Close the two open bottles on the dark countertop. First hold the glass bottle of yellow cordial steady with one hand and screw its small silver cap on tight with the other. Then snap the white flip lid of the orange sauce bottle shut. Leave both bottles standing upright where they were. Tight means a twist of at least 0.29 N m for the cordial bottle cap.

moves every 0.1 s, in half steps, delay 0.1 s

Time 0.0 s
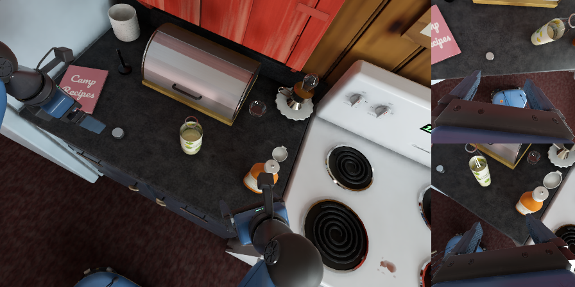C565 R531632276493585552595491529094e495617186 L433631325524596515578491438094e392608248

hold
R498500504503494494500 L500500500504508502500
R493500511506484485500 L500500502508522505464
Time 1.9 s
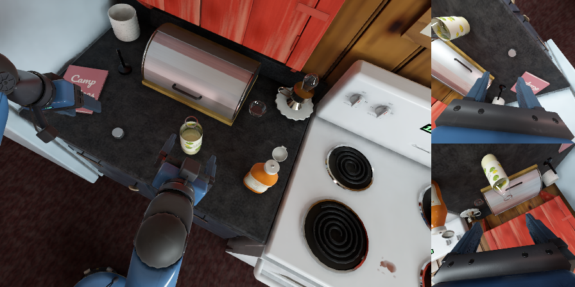C565 R498621303516549586408476531094e474624181 L431629331518592535402520499058e392611245

R473484507504478460500 L498496504517560526500
R486492503502490480500 L498498502512538517500
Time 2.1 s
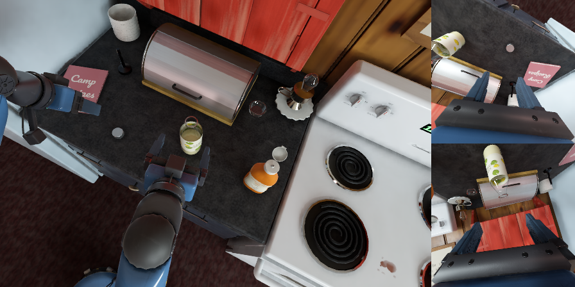C565 R494619304516544588402495520094e472625180 L430629331518591537404507527058e392612244

L500500502507520511500
R500500500500498498500 L500500500502508504500
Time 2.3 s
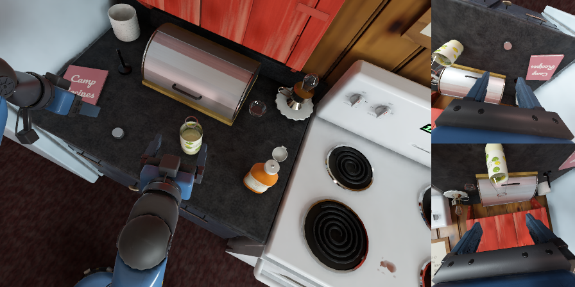C565 R493618304516543589402500518094e472625180 L430629331517591539408501539058e392612244

hold
hold
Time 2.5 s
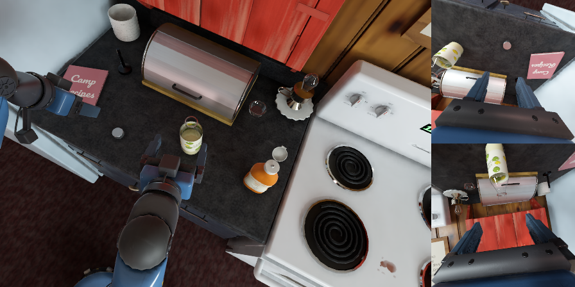C565 R493618305515542589401501517094e472625180 L430629332517591539409500540058e392612244

hold
R498502500 L500502500
R498512500e500514500 L500512500e500512500
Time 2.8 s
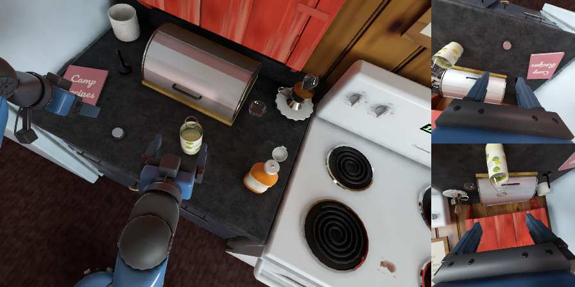C565 R493618305515542589401500517094e472625180 L430629332517591539408500540058e392612244

R500526498e500528500 L500526498e500528500
R500536498e500538500 L500538498e500538500
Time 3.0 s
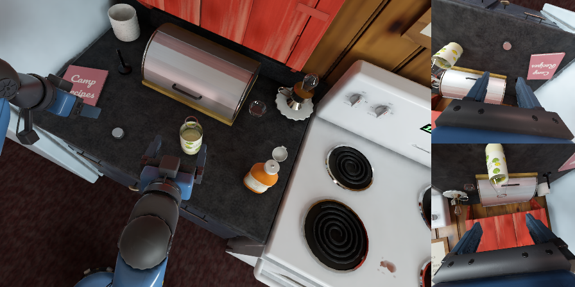C565 R493621304515542589401500517094e472626180 L430631331517591539408500540058e392613244

R500544500e500542498 L502544500e500542498
R500552500e498544496 L500552500e498544498
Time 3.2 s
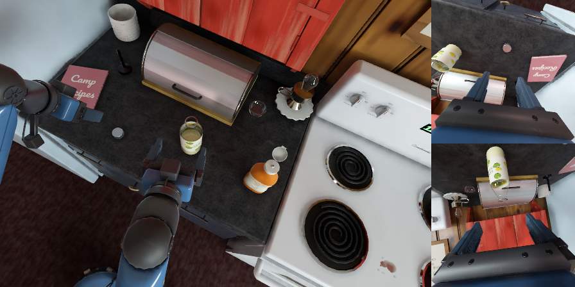C565 R493625304515542589401500517094e472630180 L430636331517591539408500540058e392617243

R500546500e500542498 L500546500e498542498
R500540500e500540500 L500538500e500540500
